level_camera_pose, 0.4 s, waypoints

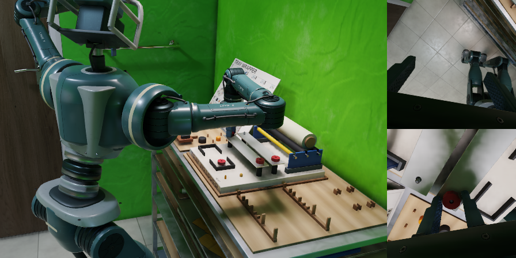R 153 540 1324, 0 100 0, -43 0 -90, 32. L -364 312 1629, 0 100 0, 75 0 -66, 110. Base. Camera 640, 1 37 93, 100 -3 0
R538635581500600500457500410032 L409578657500600500575500434110 B500500500

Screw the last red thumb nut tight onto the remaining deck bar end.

R538634581500600500458500409037
